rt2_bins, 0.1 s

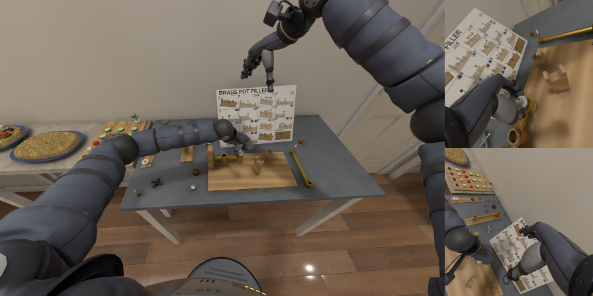R 611 -18 410, 0 0 -100, 71 71 0, 96, tips 15 -12 123, 21 106 124, 4 106 125, -13 107 122, -28 104 102. L 591 3 88, 0 0 -100, -84 54 0, 25, tips 15 -26 124, 24 -67 126, 6 -66 125, -10 -43 56, -22 -42 50. Base. Camera 129 13 610, 67 11 -73, 16 -99 0

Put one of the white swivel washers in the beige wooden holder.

0 128 128 128 128 128 128 0 128 128 128 128 128 128 128 128 128 128 128 128 128 128 128 128 128 124 128 128 128 227 128 128 128 128 128 128 128 128 128 128 128 128 128 128 128 128 128 128
